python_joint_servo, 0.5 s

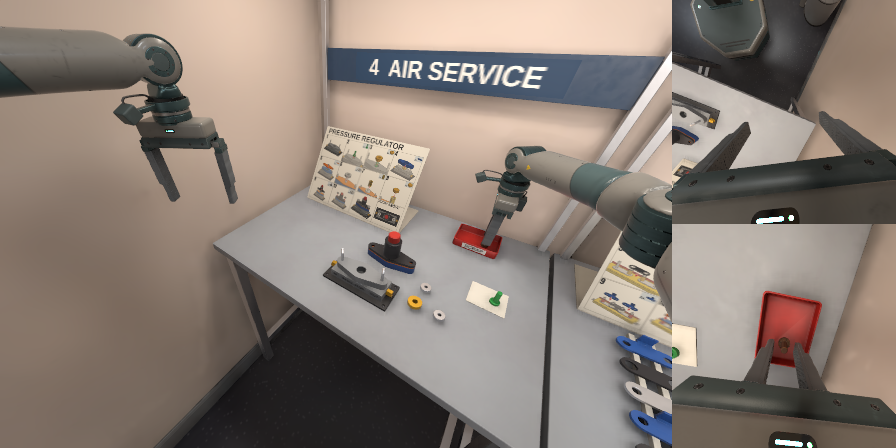R joints 93 35 -105 45 -79 82 -52, 781 -439 890, 0 0 -100, 87 -49 0, 36. L joints 130 46 -122 93 117 -88 38, 611 343 1112, 0 0 -100, 0 100 0, 128. Torso joints 663. Base. Camera 143 6 1402, 79 5 -60, 7 -100 0
right.servo_j([1.622, 0.607, -1.827, 0.778, -1.381, 1.438, -0.902])
right.gripper.move(0.036)
left.servo_j([2.276, 0.805, -2.135, 1.619, 2.035, -1.534, 0.669])
left.gripper.move(0.128)
torso.move(0.663)
base.move(0.000, 0.000, 0.000)

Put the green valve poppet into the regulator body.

right.servo_j([1.681, 0.667, -1.845, 0.918, -1.379, 1.457, -0.827])
left.servo_j([2.277, 0.806, -2.136, 1.621, 2.035, -1.533, 0.670])
